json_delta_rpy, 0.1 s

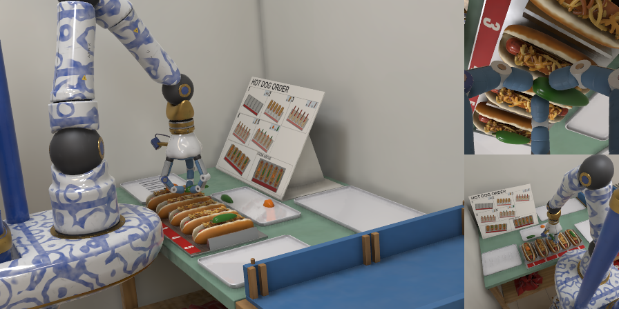R 336 97 83, -1 0 -100, 100 -5 -1, 19, tips 0 -18 131, 15 8 132, -16 7 132. Base. Camera -301 -1544 609, 41 88 -24, 89 -44 -9

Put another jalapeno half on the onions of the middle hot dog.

{"arm": {"position": {"x": -1.4, "y": 0.5, "z": -7.9}, "rotation": {"roll": 0.0, "pitch": 0.0, "yaw": -0.9}, "grip": 0.11}}
